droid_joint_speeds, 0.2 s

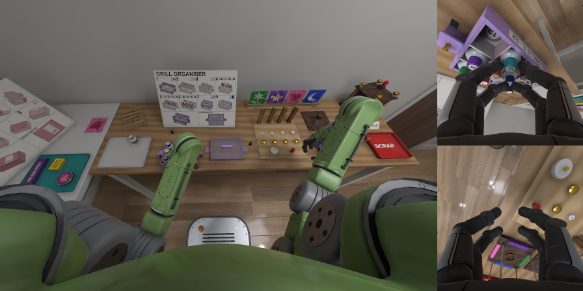R joints 35 -22 95 44 111 158 48, 408 -424 119, 0 0 -100, 88 48 0, 26, tips 18 -21 146, 18 21 147, -18 21 147, -18 -21 147. L joints -21 -52 83 79 13 -119 10, 433 181 64, 35 35 -87, -70 71 0, 22, tips 19 20 147, 18 -19 147, -18 -9 143, -18 10 143. Torso joints 653. Base. Camera 100 -2 685, 53 -1 -85, -2 -100 0

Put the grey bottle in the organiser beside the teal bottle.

[0.00, 0.00, 0.00, 0.00, 0.00, 0.00, 0.00, 0.79, 0.000, 0.000, 0.000, 0.000, 0.000, 0.000, 0.000, 0.000, 0.000, 0.000, 0.000, 0.000, 0.00, 0.00, 0.00, 0.00, 0.00, 0.00, 0.00, 0.78, 0.000, 0.000, 0.000, 0.000, -0.006, 0.000, 0.000, -0.032, 0.011, 0.000, 0.030, 0.011, 0.000, 0.000, 0.000, 0.00]
